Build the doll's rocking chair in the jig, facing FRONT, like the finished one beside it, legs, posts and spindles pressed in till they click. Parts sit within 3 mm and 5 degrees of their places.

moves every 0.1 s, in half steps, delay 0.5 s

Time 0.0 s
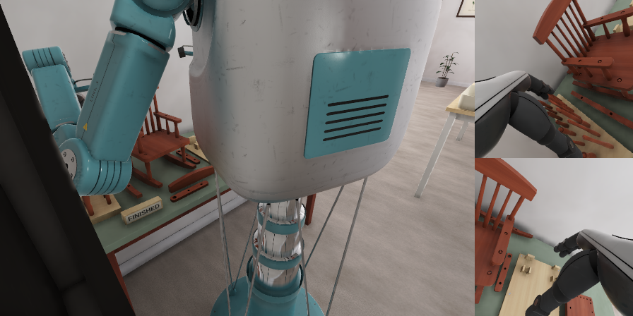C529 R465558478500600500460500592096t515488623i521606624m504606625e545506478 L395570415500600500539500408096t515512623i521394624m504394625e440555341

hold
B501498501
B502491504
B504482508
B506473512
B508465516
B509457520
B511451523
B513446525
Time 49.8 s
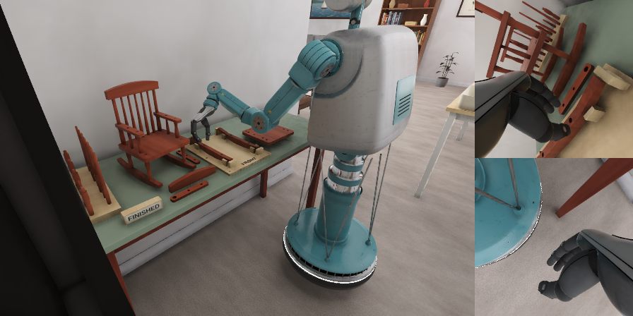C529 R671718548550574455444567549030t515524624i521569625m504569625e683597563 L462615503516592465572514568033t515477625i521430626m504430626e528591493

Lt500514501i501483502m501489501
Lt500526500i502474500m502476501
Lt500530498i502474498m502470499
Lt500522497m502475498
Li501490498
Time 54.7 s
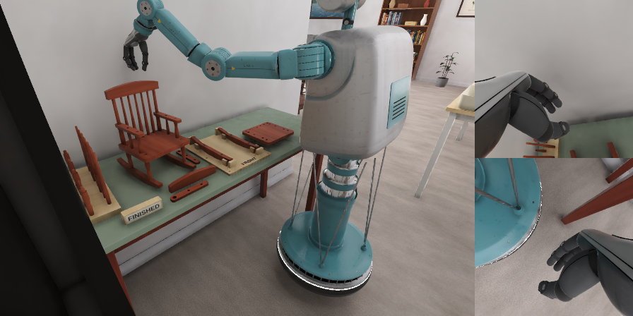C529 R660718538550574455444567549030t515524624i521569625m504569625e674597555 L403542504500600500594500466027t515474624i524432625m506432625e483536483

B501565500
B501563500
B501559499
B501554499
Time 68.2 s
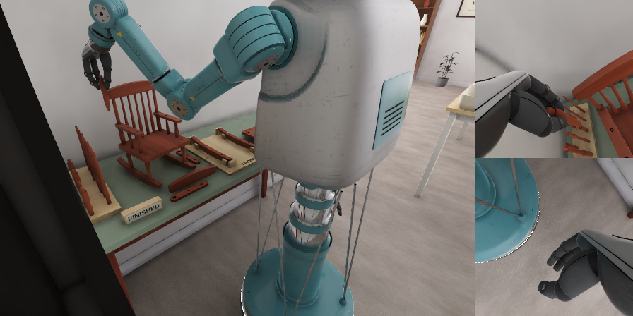C529 R613698473550574455444567549030t515524624i521569625m504569625e623577492 L401544446497600501591503458009t516466624i524440625m506442625e464552431

L584520572502520503500e551532493
L581528574502522503500e533542474
L575536575502522503500t500492497e519546464
L572542575502520503500e510542460
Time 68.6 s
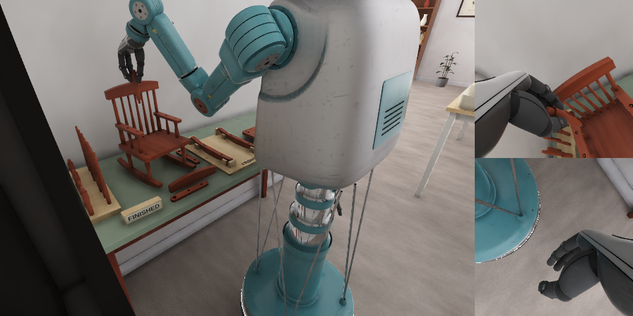C529 R613698474550574455444567549030t515524624i521569625m504569625e623577492 L421542459496600502587504451009t516466624i524440625m506442625e480553441

L571548576504518502500e503538460
L569552577503518501500e494530461
L566554576503516501500e487522465
L563556576503514501500e480516470
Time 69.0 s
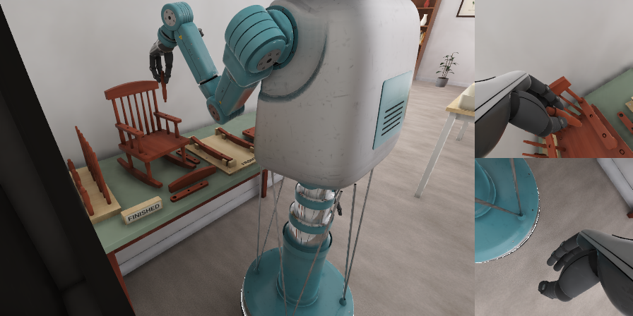C529 R613698474550574455444567549030t515524624i521569625m504569625e623577492 L438547475493600504579508439009t516466624i524440625m506442625e491560440

L564560573503512501500e476510475
L565564570503510501500e474506481
L564568566503510501500e474500486
L562574560503508501500e473496491
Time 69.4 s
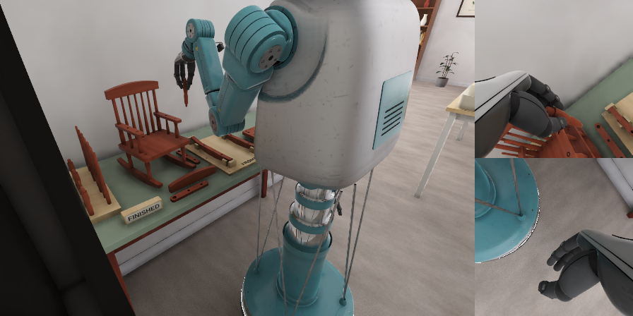C529 R613698474550574455444567549030t515524624i521569625m504569625e623577493 L453557491491599506570510430009t516466624i524441625m506442625e492568432

L562576555503508501500e475492497
L561580551502506499500e479488504
L562580548502506499500e483484511
L562580544e488482518
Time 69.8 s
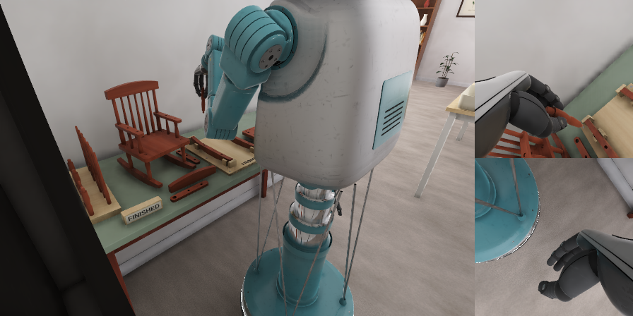C529 R613698473550574455444567549030t515524624i521569625m504569625e623577492 L468569506490599507564512424009t516466624i524441625m506442625e488570428

L551572534502504499500e491480520
L536558527e495482518
L519532514t499492498m500503498e498488511
L506512506502500499500e498496504
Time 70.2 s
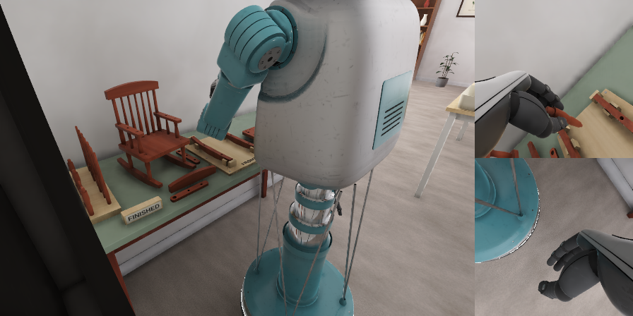C529 R613698474550574455444567549030t515524624i521569625m504569625e623577493 L481585517490599509560513421009t516466624i524441625m506442625e483568428

hold
Lt500493498i499504499
Lt500495498i500503499m501502499
hold
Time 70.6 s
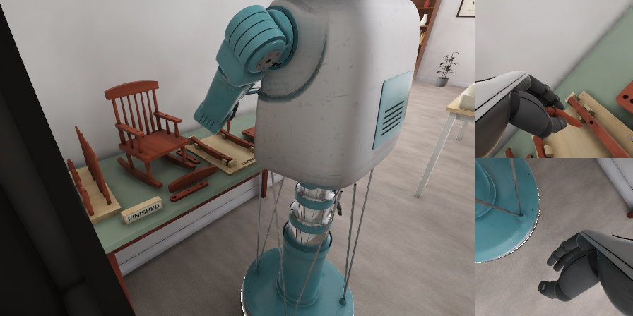C529 R613698473550574455444567549030t515524624i521569625m504569625e623577492 L492599524490599509558513420009t516466624i524441625m506442625e482564432

hold
L497500499t500494499i499503499
hold
hold
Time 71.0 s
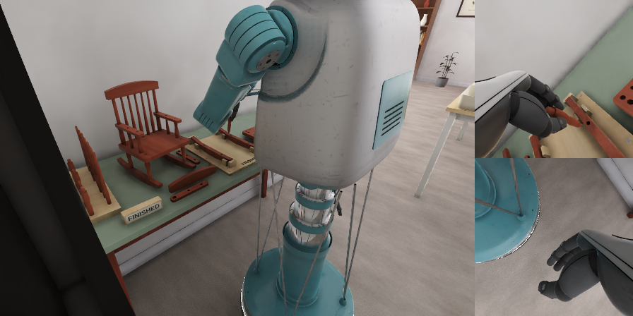C529 R613698473550574455444567549030t515524624i521569625m504569625e623577492 L492599525491599510558514420010t515466624i524441625m506442625e482563432

hold
L512512511499500503500t501492498i499504499m499504499e504490514
L520522520498500504500t501491498e510482527
L515520516t501491497e507482522
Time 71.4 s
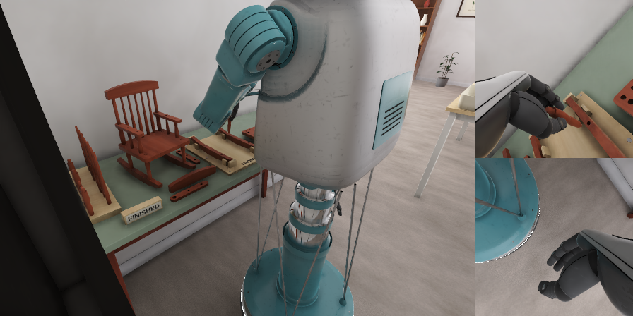C529 R613698473550574455444567549030t515524624i521569625m504569625e623577492 L492599524491599510558514420010t515467624i524441625m507442625e482563432

L507510507i499505498m500504498e498488511
L502506499e493492504
L502504496e491494501
L502504496e489494502
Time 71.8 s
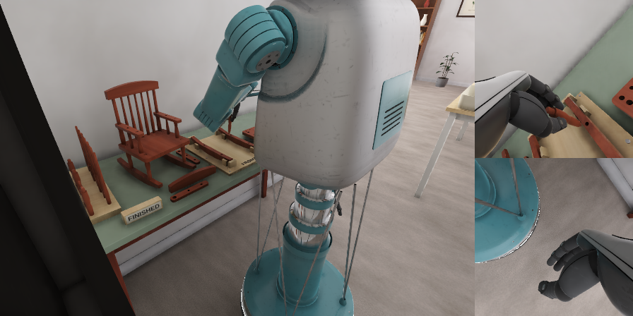C529 R613698473550574455444567549030t515524624i521569625m504569625e623577492 L493601526489599510558514420010t515466624i524441625m506442625e482563433

Li499505499e491492504
L497502502495500496500
L493502507490500492500e494480516
L490502511489500490500e493476519
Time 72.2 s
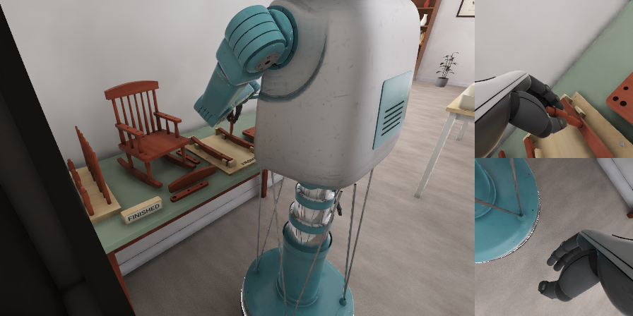C529 R613698473550574455444567549030t515524624i521569625m504569625e623577492 L495603527489599509558514420009t515466624i524441625m506442625e482560436

L490502511491500489500e495476518
L491504508491500489500t501491497e495480515
L494506506493500493500e496484512
Lt501489497i499506498m500505498
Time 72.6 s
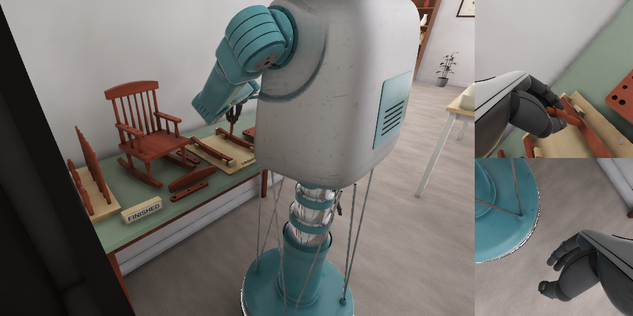C529 R613698473550574455444567549030t515524624i521569625m504569625e623577492 L495604527491599507558511419009t515466624i524441625m506442625e481558437

Lt501488497
L499504498t501487496i499507497
hold
L500504500m500506498
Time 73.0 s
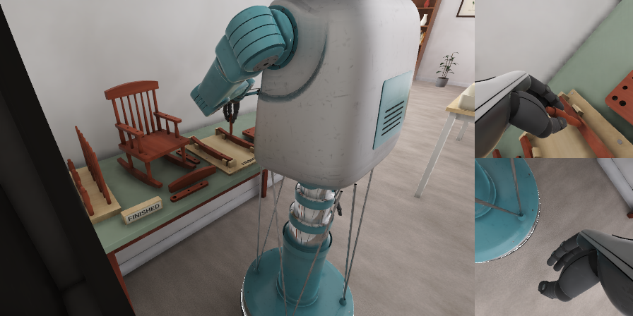C529 R613698473550574455444567549030t515524624i521569625m504569625e623577492 L493604529497600500558502419009t515466624i524441625m506442625e479553441

hold
L500508500e499494503
L500510500e496492505
L500510500e495492503
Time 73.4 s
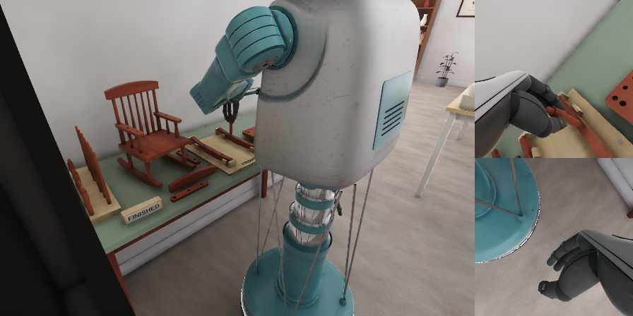C529 R613698473550574455444567549030t515524624i521569625m504569625e623577493 L493604529498600499558501419009t515466624i524441625m506442625e479552442

Lt501494498i499503499m500503498e497496502
L499508498t500501500i500501500m500500501
Li500499500m500499500
Lt500501500i500498500m500498500
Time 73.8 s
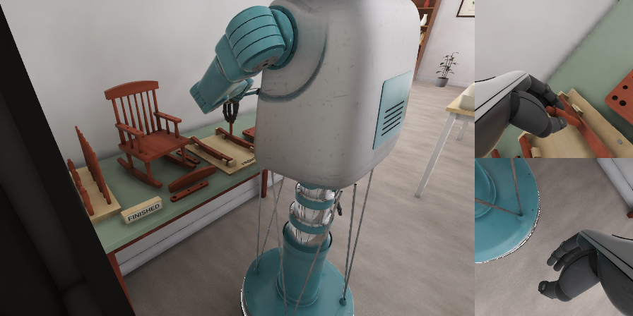C529 R613698473550574455444567549030t515524624i521569625m504569625e623577492 L493604529498600499558501419009t515465624i524441625m507442625e479552442

Lt500501500i500497500m500497500
Lt500502500i500497500m500496500
Lt500507500i500493500m500491500
Lt500506500i500495500m500493500
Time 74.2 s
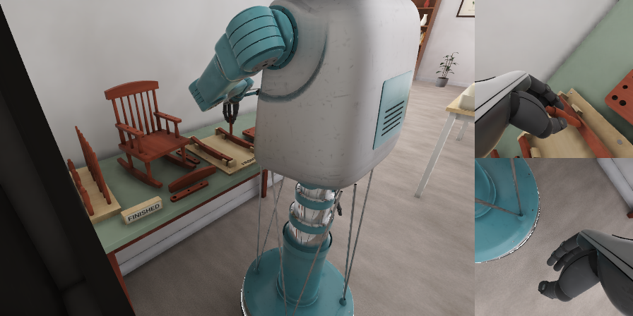C529 R613698473550574455444567549030t515524624i521569625m504569625e623577492 L493605529498600499558501419011t515467624i524440625m507442625e478550442

hold
hold
L501490502
L501472502e485478507
